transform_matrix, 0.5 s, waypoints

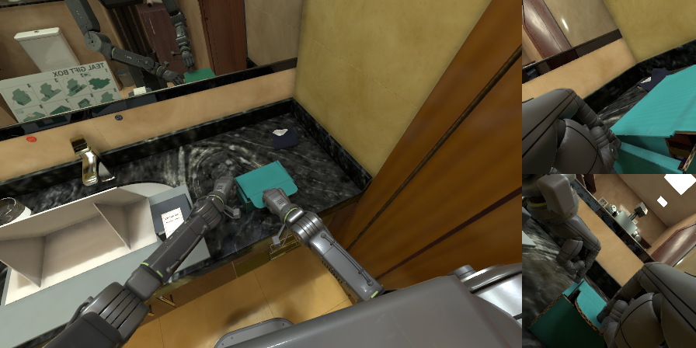R 486 -132 104, 53 14 -83, 78 30 55, 0, tips 18 37 68, 14 42 105, 5 37 63, -8 34 56, -18 32 50. L 583 -53 78, 36 -41 -84, -83 26 -49, 0, tips 18 -37 68, 14 -41 105, 5 -37 63, -8 -34 56, -19 -33 50. Base. Head -15 52. Camera 118 -19 739, 60 -16 -79, -26 -97 0
right matrix: -0.326 0.779 0.535 0.486 0.944 0.297 0.143 -0.132 -0.048 0.552 -0.833 0.104; gripper: 0.000; thumb: 0.018 0.037 0.068; index: 0.014 0.042 0.105; middle: 0.005 0.037 0.063; ring: -0.008 0.034 0.056; little: -0.018 0.032 0.050
left matrix: -0.417 -0.834 0.361 0.583 -0.874 0.259 -0.410 -0.053 0.248 -0.487 -0.838 0.078; gripper: 0.000; thumb: 0.018 -0.037 0.068; index: 0.014 -0.041 0.105; middle: 0.005 -0.037 0.063; ring: -0.008 -0.034 0.056; little: -0.019 -0.033 0.050
base: 0.000 0.000 0.000
head: -0.263 0.907

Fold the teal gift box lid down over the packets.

right matrix: -0.326 0.782 0.530 0.486 0.944 0.297 0.142 -0.132 -0.046 0.547 -0.836 0.087; index: 0.014 0.039 0.103; little: -0.019 0.032 0.051
left matrix: -0.409 -0.842 0.351 0.586 -0.879 0.261 -0.399 -0.052 0.245 -0.472 -0.847 0.066; index: 0.012 -0.050 0.106; middle: 0.005 -0.036 0.063; little: -0.019 -0.033 0.051
